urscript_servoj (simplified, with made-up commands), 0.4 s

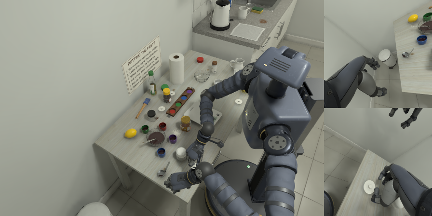R joints 41 19 -77 117 23 -75 39, 372 77 807, 0 0 -100, 67 74 0, 14, tips 17 26 107, 18 67 107, 6 43 74, -10 40 66, -22 39 60. L joints 64 77 -69 131 54 -67 55, 460 279 950, 0 0 -100, -100 9 0, 66, tips 15 -6 125, 24 -88 126, 7 -87 125, -10 -40 66, -21 -40 59. Torso joints 678. Base. Camera 441 720 1957, 9 -67 -73, -100 -6 -7
right: servoj([0.7150, 0.3301, -1.3474, 2.0403, 0.3928, -1.3046, 0.6822])
right: rq_move(217)
right: set_thumb([0.017, 0.026, 0.107])
right: set_index([0.018, 0.067, 0.107])
right: set_middle([0.006, 0.043, 0.074])
right: set_ring([-0.010, 0.040, 0.066])
right: set_little([-0.022, 0.039, 0.060])
left: servoj([1.1248, 1.3382, -1.2088, 2.2922, 0.9417, -1.1700, 0.9518])
left: rq_move(80)
left: set_thumb([0.015, -0.006, 0.125])
left: set_index([0.024, -0.088, 0.126])
left: set_middle([0.007, -0.087, 0.125])
left: set_ring([-0.010, -0.040, 0.066])
left: set_little([-0.021, -0.040, 0.059])
set_torso([0.678])
set_base([0.000, 0.000, 0.0000])

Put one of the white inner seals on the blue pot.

right: servoj([0.6674, 0.3377, -1.3738, 1.9547, 0.3444, -1.2010, 0.6607])
right: set_middle([0.006, 0.044, 0.075])
right: set_ring([-0.010, 0.040, 0.067])
right: set_little([-0.021, 0.039, 0.060])
left: rq_move(79)
left: set_little([-0.022, -0.040, 0.059])
set_base([0.000, 0.000, -0.0001])
